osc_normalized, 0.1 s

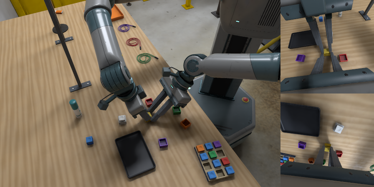R 587 -337 36, -21 26 -94, -78 -62 0, 21. L 569 -316 18, 37 -47 -80, -78 -62 0, 28. Camera 1004 -203 718, -58 -21 -78, -30 95 -3

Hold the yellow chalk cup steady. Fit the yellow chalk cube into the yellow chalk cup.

[0.000, 0.000, 0.000, 0.000, 0.000, 0.000, 1.00, 0.000, 0.000, 0.000, 0.000, 0.000, 0.000, 0.98]
